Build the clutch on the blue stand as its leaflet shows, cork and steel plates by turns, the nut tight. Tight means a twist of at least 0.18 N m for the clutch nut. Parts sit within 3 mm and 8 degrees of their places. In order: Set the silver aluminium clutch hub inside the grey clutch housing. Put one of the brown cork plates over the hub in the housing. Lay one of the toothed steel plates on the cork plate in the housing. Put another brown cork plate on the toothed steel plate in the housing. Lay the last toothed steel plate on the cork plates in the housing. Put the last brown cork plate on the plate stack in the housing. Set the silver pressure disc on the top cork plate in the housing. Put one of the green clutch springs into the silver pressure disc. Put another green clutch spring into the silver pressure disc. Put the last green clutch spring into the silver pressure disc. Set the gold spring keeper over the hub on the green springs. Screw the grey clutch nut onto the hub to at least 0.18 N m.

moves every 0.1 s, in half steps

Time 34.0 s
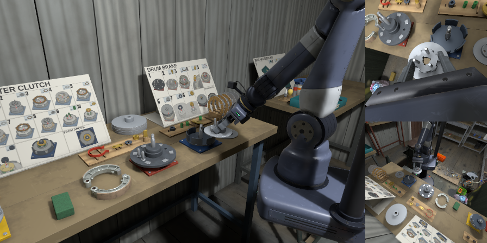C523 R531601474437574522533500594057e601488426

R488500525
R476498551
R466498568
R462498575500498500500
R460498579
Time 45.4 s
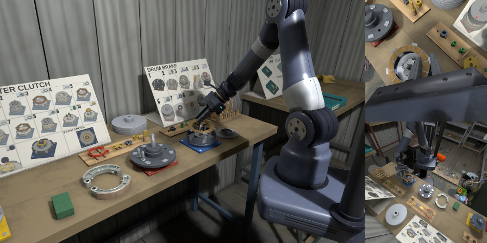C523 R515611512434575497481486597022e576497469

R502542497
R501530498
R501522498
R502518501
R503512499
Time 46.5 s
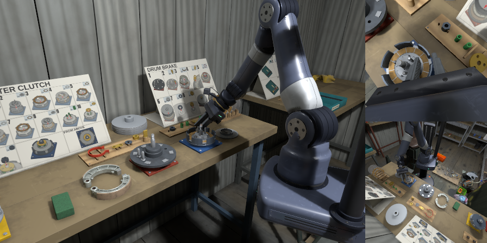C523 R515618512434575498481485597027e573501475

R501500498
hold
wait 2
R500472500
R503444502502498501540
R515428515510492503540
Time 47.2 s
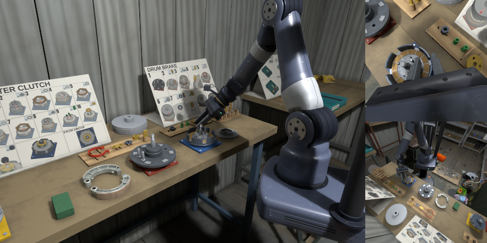C523 R515612512433575498480484597031e575498471

R529430535518486505540
R546442560535472508540
R562456581550458510540
R567466586559450510540
R566470583564444508540
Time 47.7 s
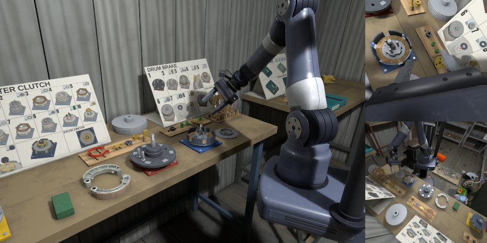C523 R528598528428569503456451575076e585496470

R561472575565442507534
R557474571567442508500
R552476566567442508500
R552476563566442505500
R549476560567444503500
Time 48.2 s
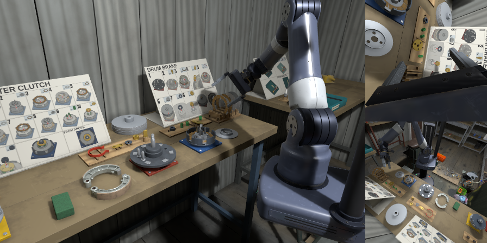C523 R544591547423563503437423503110e592501480

R548476557569444504500
R547478556568444506500
R547480556569444504500
R546484553567444503500
R546488553567444503500
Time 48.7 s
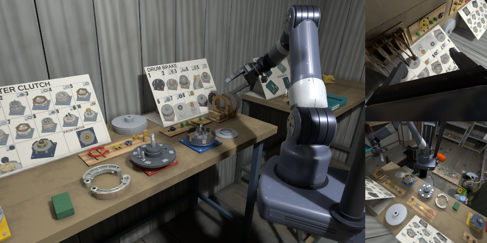C523 R557586563420560499459444428110e599508490

R548498554566444505500
R547506556568442506500
R548516554566444505500
R548524554566444505500
R548532554563446506500
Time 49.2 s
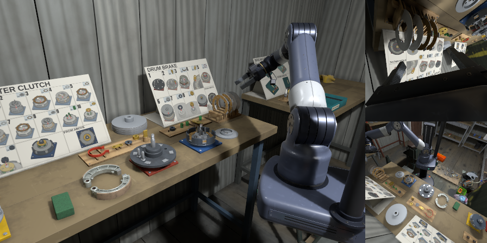C523 R570588578420559492509499400110e605523504

R544540552562446505500
R533546544559448506500
R512546532553450507500
R490542513540454506500
R476534498525464505500
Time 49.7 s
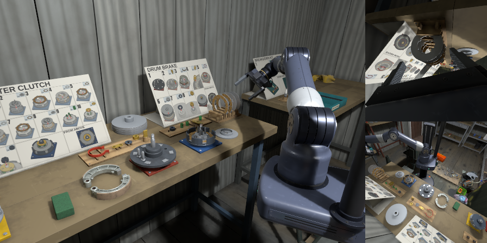C523 R577600588423561483551545427110e608545516

R481518494514480503500
hold
hold
hold
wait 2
R498498499
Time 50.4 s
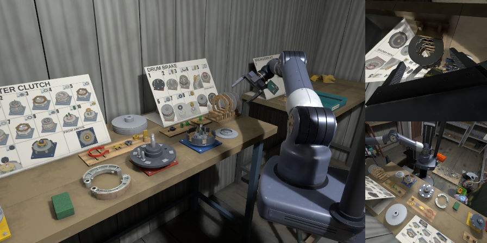C523 R574603587423561480557550435110e607548517

R497498498
hold
hold
hold
R485510494
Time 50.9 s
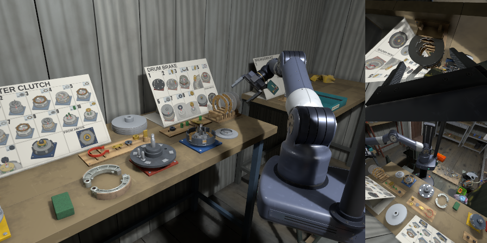C523 R574603588423561480557550435110e607548517

R469522490499502497500
R464528491
R472526496499502497500
R481524501
R487520502501500498500
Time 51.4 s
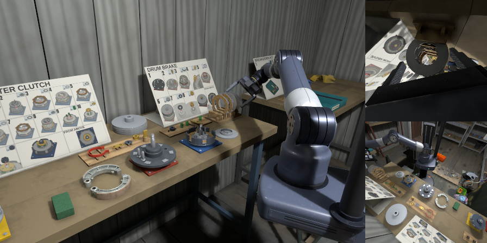C523 R567609587424562481557549434110e603547518

R493520505
R493518505
R495510504
hold
hold
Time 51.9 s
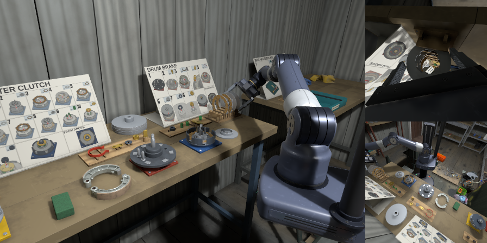C523 R565614588425563481557549434110e602551519

R499498497500500500460
R499498497500500500460
R499498497500500500460
R499498497500500500490
R499498497500500500490
R499498497500500500490
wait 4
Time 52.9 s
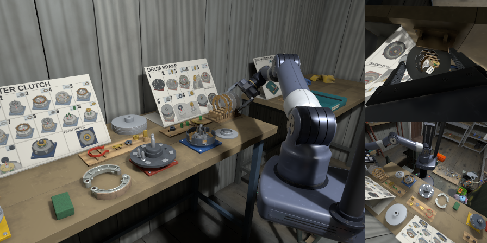C523 R565613588425563481557548434108e602551519

R501466498
R501434498
R499414497
R498410495
R498408487500502500500
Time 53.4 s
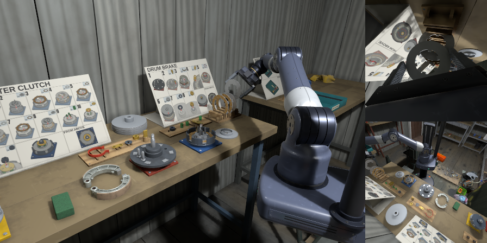C523 R565597588425563481557548434108e602544516

R495412476496506500500
R489418459476522498500
R485428446459538495500
R483438436449548492500
R482446430444552494500
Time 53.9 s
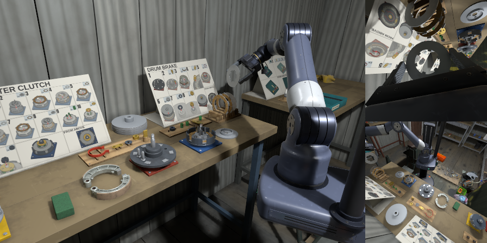C523 R561575575422561486533521408108e601521503

R477456427439556494500
R475466426433560492500
R471480429430560493500
R469494432430558495500
R466506435430558495500
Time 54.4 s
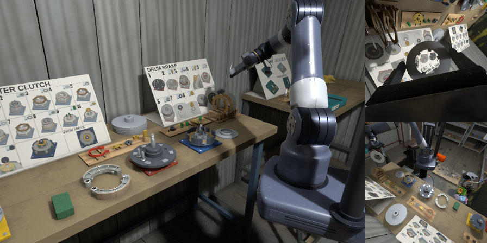C523 R553570556419558494478460411108e598503484

R465514437428558494500
R464522438427556496500
R463530440427554496500
R461534439427554496500
R459534438426554493500
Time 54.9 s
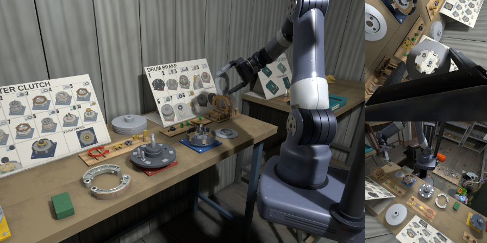C523 R543578540419558498444421477108e594496472

R460534436426554493500
R460536436424554492500
R458538433425554490500
R457540430426554488500
R454542423427554487500
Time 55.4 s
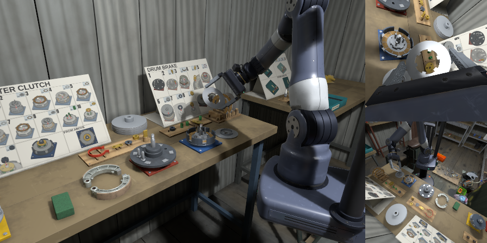C523 R531589521423563496448439560108e589493464

R450546417425554486500
R448550413429550483500
R449552412432546482500
R460552432444536482500
R476546457459526486500
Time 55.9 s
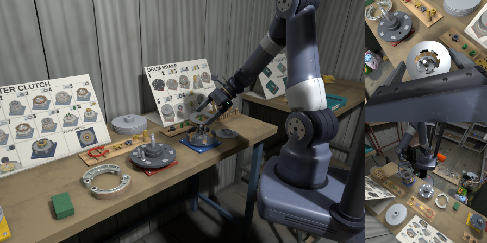C523 R518603501430570488477494597108e581493462

R490526481479514493500
hold
hold
hold
R500498500500500500500
R500502500
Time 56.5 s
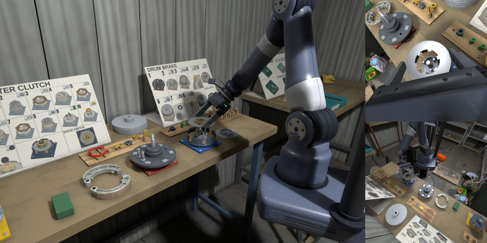C523 R517605499431571486481500598108e579494464

R502522501497504501500
R501540503496508500500
R501544503
R500536500
R500528500
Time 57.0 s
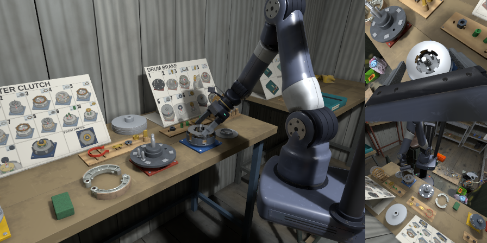C523 R517614500430571487484502599108e576498471

R501522498
R503514499
hold
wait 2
R500498500
R500498500500500500510
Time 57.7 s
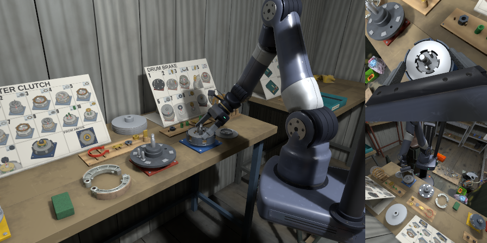C523 R517617500430571487484502599108e575500474

hold
hold
hold
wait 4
R502500501
hold
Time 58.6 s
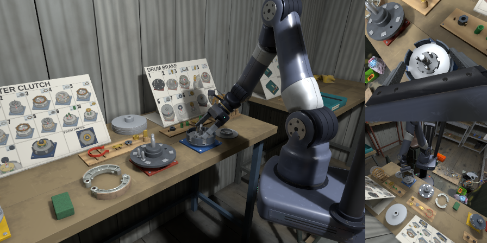C523 R517617500430571487484502599110e575500474

hold
hold
R501472498
R500444500
R502424505
R503424515501500498460
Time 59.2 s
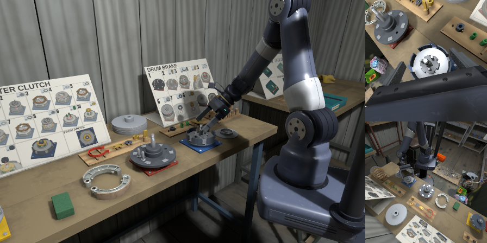C523 R517609500430571487484502599110e579495466

R510442544514500483460
R515466575529500466460
R518486590535500458460
R520500591537500454460
R520506587538500453460
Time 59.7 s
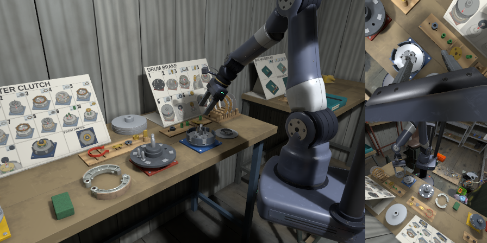C523 R521598519454589506482484597069e580492459

R518506581537500454467
R518504574536500456500
R520502571535500458500
R519500573535500458500
R518498574536500456500
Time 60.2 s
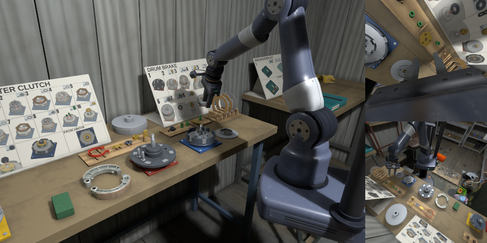C523 R526599540491593536471463588036e572496463

R520498578539500455500
R522498583541500452500
R525500594543500448500
R528504598543500448500
R528514580535500458500
